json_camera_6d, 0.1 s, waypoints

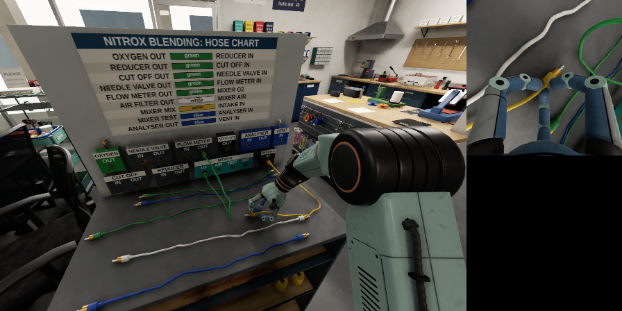R 92 227 666, -53 76 38, -56 -64 52, 11, tips 0 -12 132, 16 9 130, -9 5 132. Base. Head -17 32. Camera 562, 0 -85 -53
{"arm": {"position": [0.092, 0.227, 0.666], "rotation": [-0.641, -0.064, -0.764, -0.559, -0.644, 0.523], "gripper": 0.011, "thumb": [0.000, -0.012, 0.132], "index": [0.016, 0.009, 0.130], "middle": [-0.009, 0.005, 0.132]}, "base": [0.000, 0.000, 0.000], "head": [-0.303, 0.553]}

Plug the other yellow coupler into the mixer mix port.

{"arm": {"position": [0.111, 0.188, 0.648], "rotation": [-0.702, -0.090, -0.706, -0.479, -0.674, 0.563], "gripper": 0.000, "thumb": [0.000, -0.008, 0.130], "index": [0.012, 0.007, 0.129], "middle": [-0.001, 0.001, 0.128]}, "base": [0.000, 0.000, 0.000], "head": [-0.290, 0.557]}
